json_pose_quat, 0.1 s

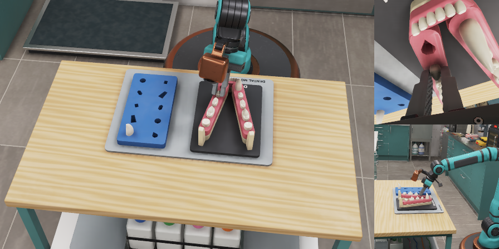R 636 91 930, 45 -2 -89, 5 100 1, 13. Camera 1652 317 1983, -62 -20 -76, -29 96 -1
{"arm": {"position": [0.636, 0.091, 0.930], "rotation": [0.234, 0.027, 0.972, -0.002], "gripper": 0.013}}

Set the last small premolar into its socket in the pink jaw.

{"arm": {"rotation": [0.233, 0.027, 0.972, -0.002], "gripper": 0.024}}
